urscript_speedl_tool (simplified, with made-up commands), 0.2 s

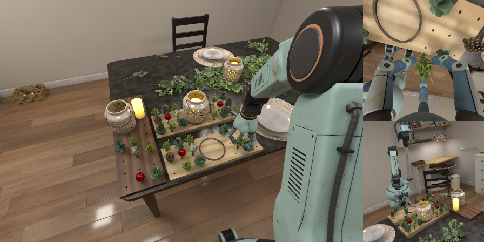R 259 598 422, 4 100 -7, 100 -4 8, 40, tips 0 -27 146, 24 14 146, -25 15 146. Base. Head -18 48. Camera 737, 0 74 67, 100 0 0

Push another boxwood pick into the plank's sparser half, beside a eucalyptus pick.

speedl(in_tool([0.008, 0.026, 0.075, 0.04, 0.03, 0.08]), a=5)
rq_move(210)
set_thumb([0.000, 0.000, 0.000])
set_index([0.000, 0.000, 0.000])
set_middle([0.000, 0.000, 0.000])
set_base([0.000, 0.000, 0.00])
set_head([0.00, 0.00])
